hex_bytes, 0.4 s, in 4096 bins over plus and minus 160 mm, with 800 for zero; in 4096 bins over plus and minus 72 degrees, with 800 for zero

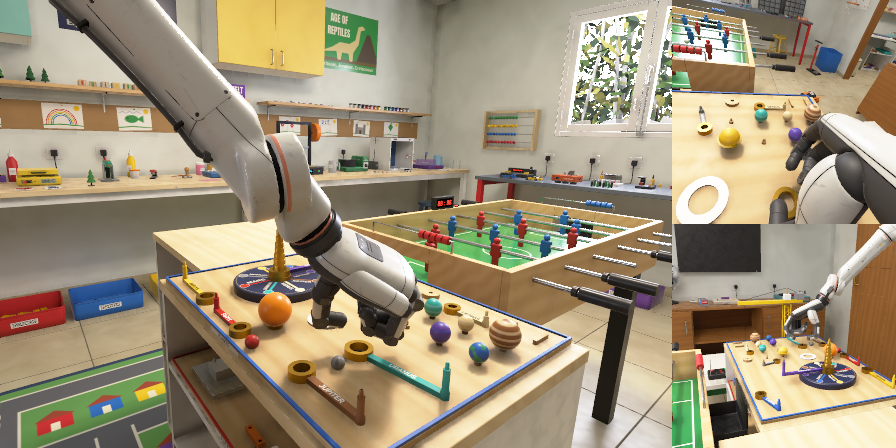R 45 277 556, -7 93 37, 99 3 11, 27, tips 24 33 154, 23 101 156, 9 62 105, -14 57 93, -30 56 85. Base. Camera 1101, 1 21 98, 100 -2 0

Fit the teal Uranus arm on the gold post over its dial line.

7327DE8347F580C79BCCB800800800800800800800800800800800800800800800800800800
